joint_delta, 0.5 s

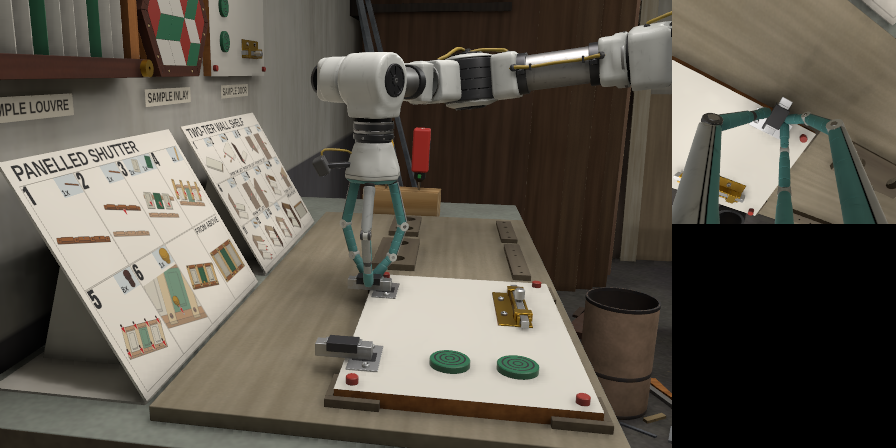R joints 79 50 -77 82 -99 92 -28, 582 -269 59, 0 0 -100, -51 -86 0, 16, tips 0 -29 200, 6 5 200, -5 4 200. Torso joints 374. Base. Camera 956 596 360, -33 -91 -23, -94 34 1

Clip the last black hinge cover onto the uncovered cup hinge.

R499499500499499499499502t500494500i499496500m500499500 B500500500
